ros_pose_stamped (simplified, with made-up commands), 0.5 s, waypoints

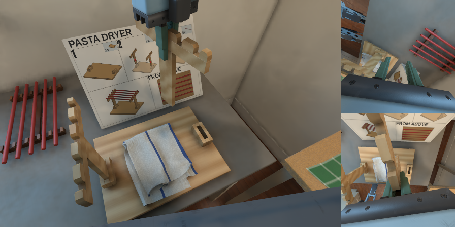R 514 -48 304, -1 0 -100, 52 -86 -1, 12. L 397 356 282, -1 -21 -98, 85 52 -12, 40. Base. Head -8 53. Camera 193 -10 508, 60 -8 -80, -14 -99 0
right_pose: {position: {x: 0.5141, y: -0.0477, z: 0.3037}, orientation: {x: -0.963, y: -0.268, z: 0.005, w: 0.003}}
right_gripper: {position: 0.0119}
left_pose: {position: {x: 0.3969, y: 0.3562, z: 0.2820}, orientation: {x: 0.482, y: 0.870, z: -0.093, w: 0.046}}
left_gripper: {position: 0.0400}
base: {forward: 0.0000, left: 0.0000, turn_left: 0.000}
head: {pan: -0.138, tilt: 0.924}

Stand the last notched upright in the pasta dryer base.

right_pose: {position: {x: 0.5141, y: -0.0478, z: 0.3042}, orientation: {x: -0.963, y: -0.268, z: 0.005, w: 0.003}}
right_gripper: {position: 0.0000}
left_pose: {position: {x: 0.3968, y: 0.3558, z: 0.2821}, orientation: {x: 0.481, y: 0.870, z: -0.092, w: 0.047}}
base: {forward: -0.0179, left: 0.0255, turn_left: -0.208}
head: {pan: -0.139, tilt: 0.923}
